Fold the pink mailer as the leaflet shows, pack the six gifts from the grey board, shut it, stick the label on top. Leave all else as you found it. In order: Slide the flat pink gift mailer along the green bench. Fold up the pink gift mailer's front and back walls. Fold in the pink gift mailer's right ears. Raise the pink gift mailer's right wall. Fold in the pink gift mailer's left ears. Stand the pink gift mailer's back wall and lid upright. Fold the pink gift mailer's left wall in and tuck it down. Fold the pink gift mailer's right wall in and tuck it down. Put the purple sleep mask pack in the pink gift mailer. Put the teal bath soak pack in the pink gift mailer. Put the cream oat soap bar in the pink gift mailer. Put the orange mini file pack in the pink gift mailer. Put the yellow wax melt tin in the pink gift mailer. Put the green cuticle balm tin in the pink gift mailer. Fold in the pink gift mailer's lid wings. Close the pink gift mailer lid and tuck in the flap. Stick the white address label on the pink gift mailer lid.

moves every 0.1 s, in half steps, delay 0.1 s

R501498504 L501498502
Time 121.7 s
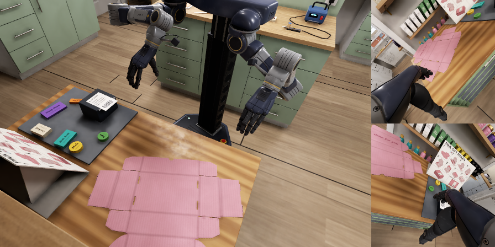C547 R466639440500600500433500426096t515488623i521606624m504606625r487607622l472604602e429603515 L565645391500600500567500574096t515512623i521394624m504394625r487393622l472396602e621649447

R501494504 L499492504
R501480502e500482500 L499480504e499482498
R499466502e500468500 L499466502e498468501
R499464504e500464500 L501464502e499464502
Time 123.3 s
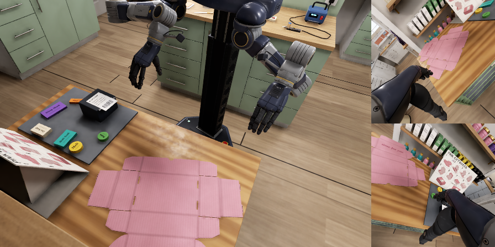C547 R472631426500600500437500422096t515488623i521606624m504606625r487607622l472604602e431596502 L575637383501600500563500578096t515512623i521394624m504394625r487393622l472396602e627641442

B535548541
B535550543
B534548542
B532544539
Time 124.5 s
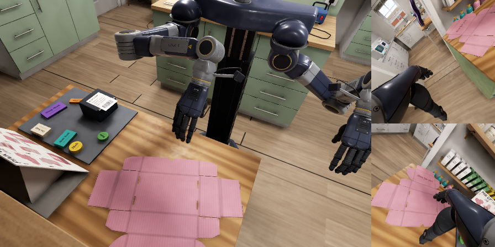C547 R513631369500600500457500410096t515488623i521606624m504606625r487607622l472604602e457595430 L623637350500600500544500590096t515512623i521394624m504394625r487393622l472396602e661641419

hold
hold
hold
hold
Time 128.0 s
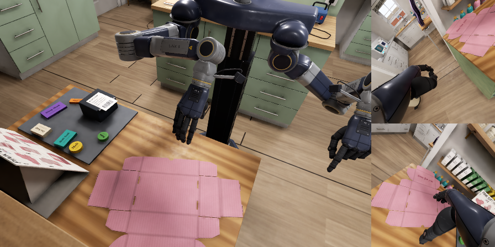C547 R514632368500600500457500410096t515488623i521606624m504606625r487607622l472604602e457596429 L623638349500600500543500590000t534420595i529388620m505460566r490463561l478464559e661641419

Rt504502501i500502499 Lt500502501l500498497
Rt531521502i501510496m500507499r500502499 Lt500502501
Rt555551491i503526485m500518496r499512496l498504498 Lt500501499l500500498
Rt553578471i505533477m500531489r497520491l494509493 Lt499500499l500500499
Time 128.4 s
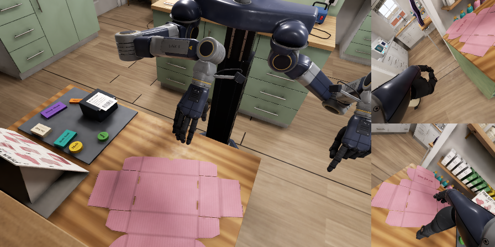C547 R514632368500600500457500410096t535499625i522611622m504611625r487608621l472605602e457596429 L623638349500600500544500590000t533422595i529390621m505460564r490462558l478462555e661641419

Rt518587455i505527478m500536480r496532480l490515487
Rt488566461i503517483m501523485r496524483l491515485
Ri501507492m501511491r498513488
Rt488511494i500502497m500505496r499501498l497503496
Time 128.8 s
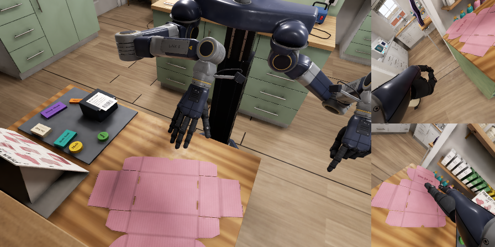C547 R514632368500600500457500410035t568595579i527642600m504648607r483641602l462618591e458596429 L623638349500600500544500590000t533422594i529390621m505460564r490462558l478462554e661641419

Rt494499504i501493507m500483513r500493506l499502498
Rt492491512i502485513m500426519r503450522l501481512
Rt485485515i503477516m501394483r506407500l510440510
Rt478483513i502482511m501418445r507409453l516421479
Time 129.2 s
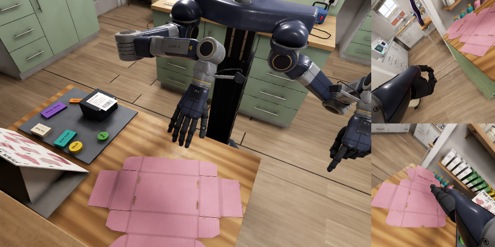C547 R514632368500600500457500410003t555595585i528627613m504598627r484609620l462607599e457596429 L623638349500600500544500590000t533422594i529390621m505460564r490462558l478462554e661641419

Rt481487506i501491505m501465447r505451438l512444452
Rt488495500i500498500l508481457
Rt496497501i500499500m500500493l503500481
Rt500497501i500501499m500501495r500501497l501501495
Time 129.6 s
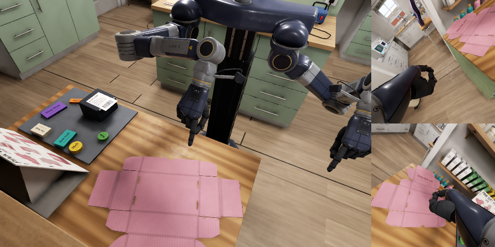C547 R514632368500600500457500410000t533581593i529610623m505539569r490537561l477537557e457596429 L623638349500600500544500590000t533422594i529390621m505460564r490462558l478462554e661641419

R490504499498498501500t500499501i500501499m500501496 L490504499498502501500
R473518492496494500500t500498500i501503498l500500499 L473516492497506502500
R446534482494490501500t500499500 L448532481494510506500
R420552471489486501500i501504498 L422550470490516508500
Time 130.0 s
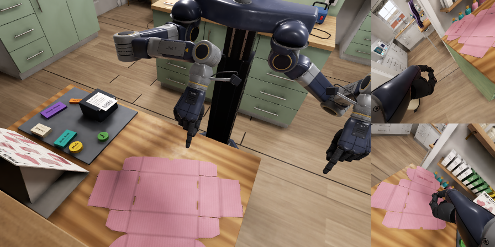C547 R510635366499600498460498409000t533578594i528607624m506540564r490538559l478537555e455597431 L619640347499600499546502589000t533422594i529390621m505460564r490462558l478462554e660643418

R404564464488482502500e442548560 L404562464489520509500
R399566462487480501500e447550566 L399566462489522509500e473530492
R398566460485480502500e456556565 L401566461487522510500e455544488
R399568462485480502500e465558561 L403566462488522511500e439554486
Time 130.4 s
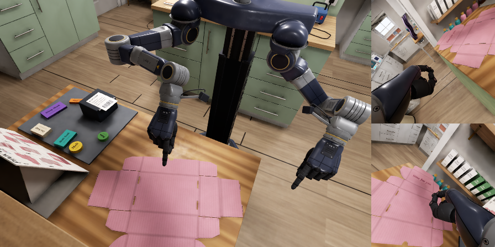C547 R489649357499599490472490404000t533578594i529607624m506540564r490538559l478537555e443607443 L598654338492599492559511580000t533422594i529390621m505460564r490462558l478462554e653652415

R398568460486480503500e475554555 L401568461488522511500e446542484
R395568460484482504500e486550544 L400568460487522510500e453530485
R396568461485482502500e492546534 L400568459485522510500e453526481
R398568460485480502500e500540521 L402568459485522510500e453520478
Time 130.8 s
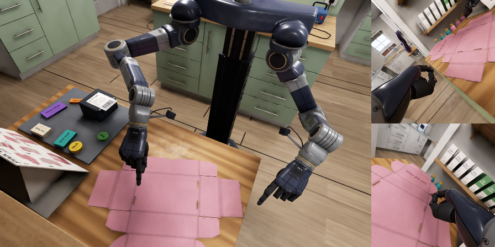C547 R467664347499598480487480403000t533578594i529607624m506540564r490538559l478537555e438619454 L576670329482597486571523567000t533422594i529390621m505460564r490462558l478462554e641661411

R403564462485480502500e507536505 L413560463487518510500e459512475
R416554469488484502500 L435544474490514508500
R427546472488488502500 L453532481494510506500
R438540475489488501500 L469522485496506505500
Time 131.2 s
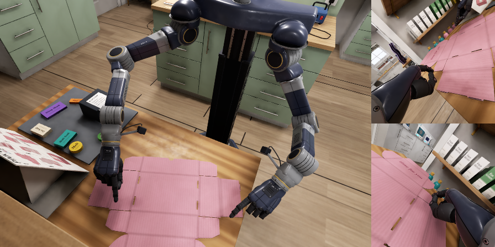C547 R447677339502596471501471404000t533578594i529607624m506540564r490538559l478537555e439627457 L558682321474595482577532555000t533422594i529390621m505460564r490462558l478462554e632664406

R447534479492490502500 L484510493
R465524487493494504500 L496502500497502502500
R486510496
hold
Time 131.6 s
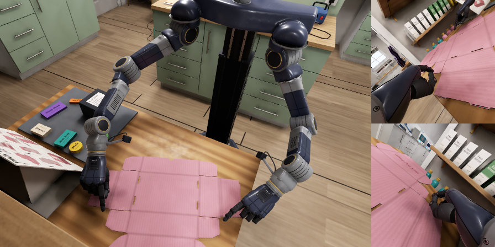C547 R437684334503594466507466406000t533578594i529607624m506540564r490538559l478537555e445636452 L554684319472594481578534552000t533422594i529390621m505460564r490462558l478462554e630664405

R502496503500500500500 L501498502
hold
hold
hold
hold
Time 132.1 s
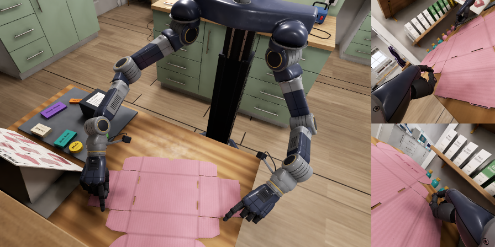C547 R437684334503594466507466406000t533578594i529607624m506540564r490538559l478537555e445636452 L554684319472594480578534552000t533422594i529390621m505460564r490462558l478462554e630664405

R502496503 L502498503
hold
R500496504 L502498503
hold
hold
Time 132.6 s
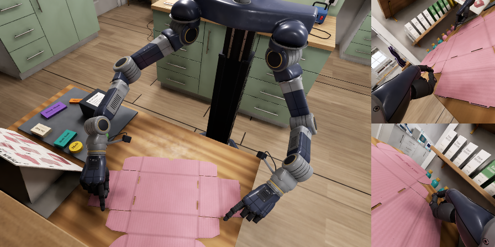C547 R437684334503594466507466406000t533578594i529607624m506540564r490538559l478537555e445636452 L555684319472594480578534552000t533422594i529390621m505460564r490462558l478462554e630664405

R502508503 L497508504
R502518503 L496518505
R503528505 L494528506
R504530507 L496530505
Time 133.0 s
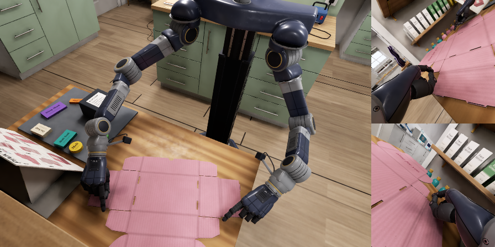C547 R437687335502594466507466406000t533578594i529607624m506540564r490538559l478537555e445637452 L554687320472594480578534552000t533422594i529390621m505460564r490462558l478462554e629665406

R507522508 L495522507
R508510507 L494510510
R508504510i500503498 L496502509
R507504508i501502498 L497502506
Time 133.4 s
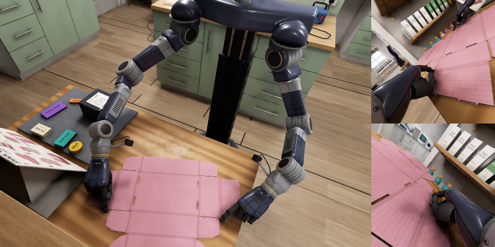C547 R438691336503594465506465406000t533578594i528608623m506540564r490538559l478537555e447640453 L553691321472594480578535552000t533422594i528389621m505460564r490462558l478462554e628667408

Ri501502498
R504502503i501502497 L499500503i501501500
L499500503502500499500
Ri502501497 Li501502501
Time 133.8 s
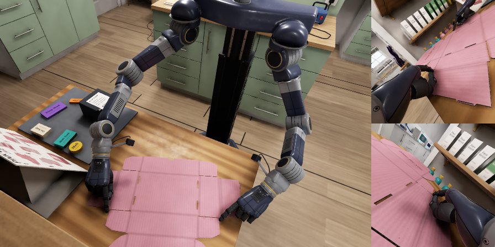C547 R439691336503594465506465406000t533578594i528611622m506540564r490538559l478537555e446641454 L552691322472594480578535553000t533422594i528389621m505460564r490462558l478462554e628667408

Ri501501497
Ri501502497 Li501503501 B499500500
Ri500499501 B491500500
Ri500501502 B476500500
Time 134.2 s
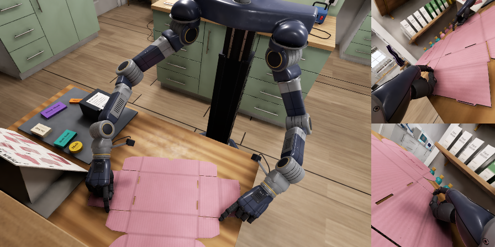C547 R439691336503594466507466406000t533578594i530612618m506540564r490538559l478537555e446641454 L552691322472594481578534553000t533422594i529388621m505460564r490462558l478462554e628667408

Rt500499501i500502501 Li501505502 B461499500
Rt500498502i499496503 B451499500
Rt500498502i499494503 Lt500501501i500506502 B448499500
Li500505502 B453499500
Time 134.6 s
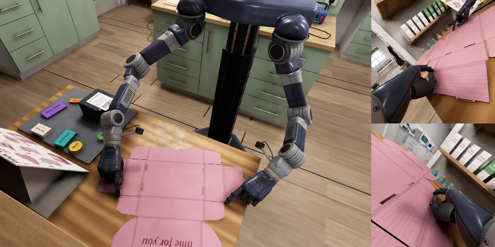C547 R447691353503594466507466406000t533578594i529613620m506540564r490538559l478537555e452641468 L560691339471594481578534553000t532421594i530390621m505460564r490462558l478462554e634667423

Ri500495502 B463499500
Li500502501 B478500500
Li500501500
Rt500501500
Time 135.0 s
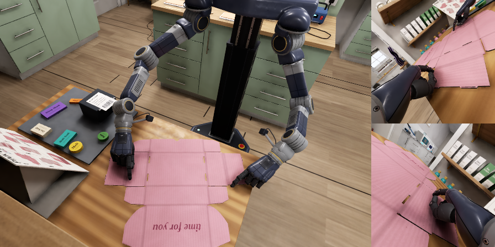C547 R453690366502594465507465406000t533578595i529610622m506540564r490538559l478537555e460641482 L566690352472594480578534553000t532422594i529392622m505460564r490462558l478462554e641667437

Li499501500
hold
Ri499497501
Li499501501
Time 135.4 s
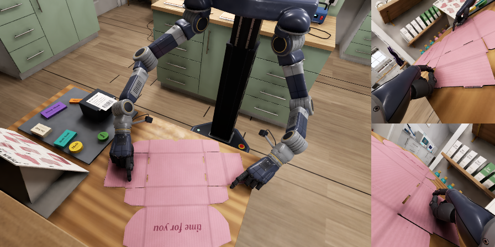C547 R452691365503594465507465407000t533578595i529611621m506540564r490538559l478537555e460641483 L565691350471594481578535553000t532422594i529391621m505460564r490462558l478462554e641667437

hold
Ri499495501
hold
Ri500494502
R500498504500500500500 L501500502500500500500
R501500513 L500500504
R501502527 L499500507
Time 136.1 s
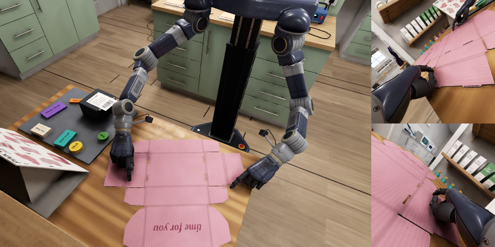C547 R453690365503594465507465407000t533578595i529610621m506540564r490538559l478537555e460641483 L566691351471594481578535553000t532422594i529389621m505460564r490462558l478462554e641667437

R503504539 L501502511
R506504552503500501500i499495502 L502502515
R510504559 L503500517
R510504563e482502558 L503500519
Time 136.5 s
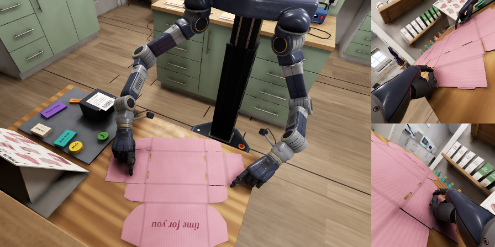C547 R453691372503594465506465407000t533578595i529611621m506540564r490538559l478537555e457642491 L566691352471594481578535553000t532422594i528389621m505460564r490462558l478462554e641668439

R513504568e484502562 L503500519i501503500
R515502572i500493503e488506566 L502500520
R517502573e494508567 L503500521i501504501
R517504573i500492502e498508567 L504500523i501505501
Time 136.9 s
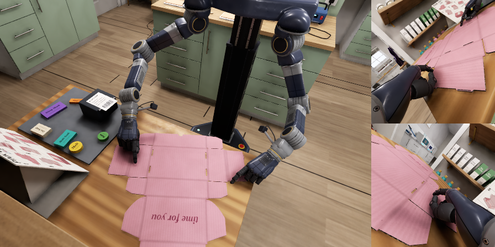C547 R455691386502594465506465407000t533578595i528611621m506540564r490538559l478537555e453644506 L566691356471594481578535553000t532422594i528390621m505460564r490462558l478462554e641670443

R517504573e505508566 L502502524
R519504572i500493502e508508564 L501502522i500503501
R519504567503498501500e509506561 L500500521
R518504561 L499500519
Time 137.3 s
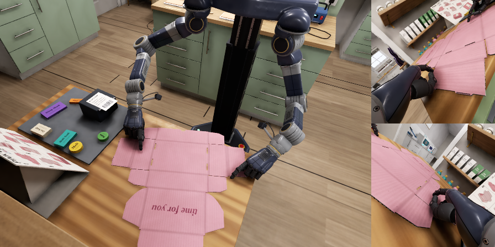C547 R459691401502594465506465407000t533578595i528609621m506540564r490538559l478537555e454646521 L567691361471594480577535553000t532422594i529391621m505460564r490462558l478462554e640672447

R517504555 L501500518i501503502
R515504547 L500502516i501503502
R510504535 L500502512i501504502
R507502521 L501498506
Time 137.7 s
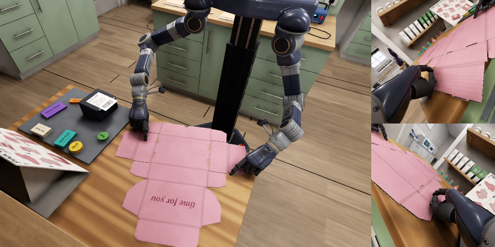C547 R462691413502593465507464407000t533578595i529610621m506540564r490538559l478537555e457648532 L567691364471594481578535553000t532422594i529390621m505460564r490462558l478462554e639674451

R500494509 L502490499502500499500
R507482508 L500476491508498502500
R530466513504498500500i500495502 L494454481519494510500
R558462523507498501500i500501500 L487442473536490519500i499498499
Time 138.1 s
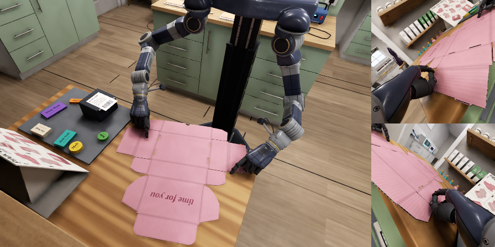C547 R463689416503594466507465406000t533578595i529605623m506540564r490538559l478537555e457647535 L567689364471594483577534554000t532422594i529394623m505460564r490462558l478462554e640673449

R590476535510498501500i500505498 L481450465552484528500i499497499
R613492543510498501500i500505498 L476464461562482534500i500497499e496460427
R620496543509498500500 L472474463564480538500i500498499e487466439
R618498544510498501500 L472480463564480538500
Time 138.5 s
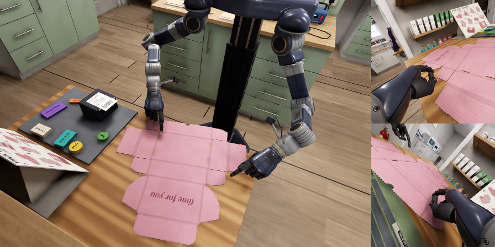C547 R481684423502596472509471405000t533578595i529608622m506540564r490538559l478537555e462651538 L561678358453587513564524573000t532422594i529391622m505460564r490462558l478462554e641665433

R619500546510498501500i500501500 L472484465565480535500
R611498544509498500500 L472484465565480535500
R591498536507498501500 L473486467566480537500
R566498525507498501500 L471488468565480535500
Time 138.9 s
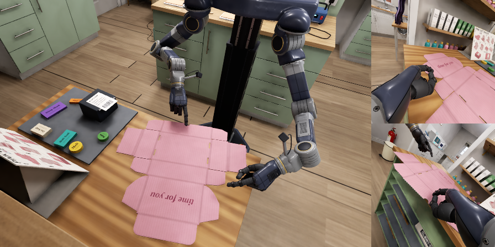C547 R507684433502597478510478403000t533578595i529610621m506540564r490538559l478537555e472662538 L554673351428556541549498587000t532422594i529390621m505460564r490462558l478462554e635659422

R536500515 L470488471564480533500
R513502507 L472488474559482532500
L479490482543486524500
L485494490527490515500
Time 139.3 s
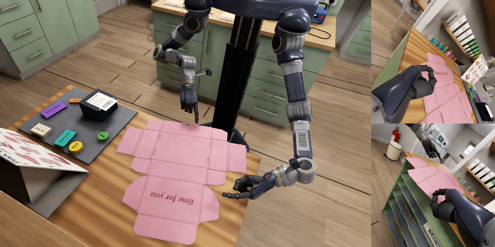C547 R516684436502598481510481402000t533578595i529610622m506540564r490538559l478537555e475665536 L547669344412512547541467585000t532422594i529390621m505460564r490462558l478462554e626657417

Le498498497
L501498502503498501500
L503498501500500500500
hold
